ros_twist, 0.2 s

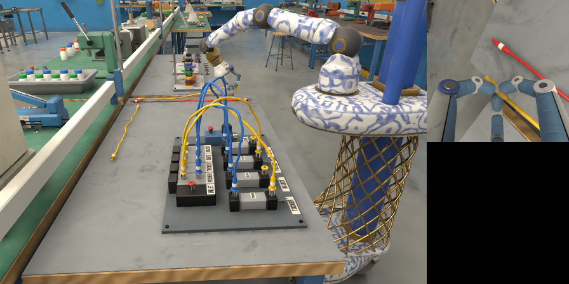R 401 -407 851, -53 0 -85, 85 1 -53, 10, tips 0 -13 131, 11 5 132, -12 6 132. Base. Camera 585 1103 1309, -5 -89 -45, -100 6 -1

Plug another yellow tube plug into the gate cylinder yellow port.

twist: {linear: {x: 0.017, y: 0.006, z: 0.149}, angular: {x: -0.01, y: -0.05, z: -0.02}}
gripper: {position: 0.000}
thumb: {thumb_x: 0.000, thumb_y: 0.000, thumb_z: 0.000}
index: {index_x: 0.000, index_y: 0.000, index_z: 0.000}
middle: {middle_x: 0.000, middle_y: 0.000, middle_z: 0.000}
cmd_vel: {linear: {x: 0.000, y: 0.000}, angular: {z: 0.00}}
